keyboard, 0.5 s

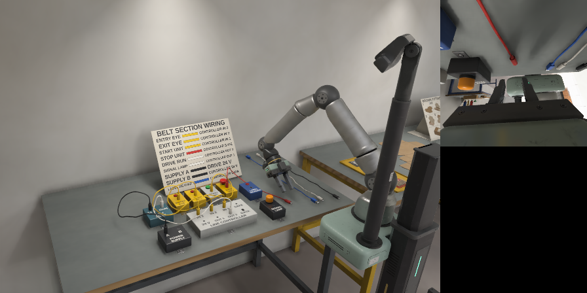R 324 812 1446, 40 67 -62, 84 0 54, 36. Base. Camera 882, 1 39 92, 100 -3 0

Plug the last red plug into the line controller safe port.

> d4 f51 s1 k3 q4 l3 x7
